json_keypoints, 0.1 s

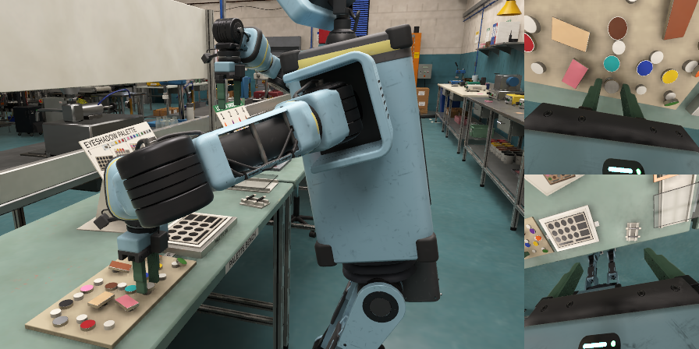R 389 -187 356, 0 0 -100, 0 -100 0, 110. L 370 324 33, 0 0 -100, 1 -100 0, 34. Base. Camera -89 964 467, 30 -92 -26, -95 -31 0
{"right": {"points": [388.7, -186.8, 476.3, 389.0, -122.3, 356.0, 389.0, -252.3, 356.5]}, "left": {"points": [369.4, 323.4, 152.9, 370.0, 296.6, 32.8, 369.5, 351.0, 33.0]}, "base": [0.0, 0.0, 0.000]}

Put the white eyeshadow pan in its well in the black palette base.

{"right": {"points": [388.7, -186.9, 476.2, 388.9, -122.3, 356.0, 388.9, -252.3, 356.5]}, "left": {"points": [369.4, 323.4, 152.9, 370.0, 302.6, 32.8, 369.6, 345.0, 33.0]}, "base": [-0.1, 0.0, 0.000]}
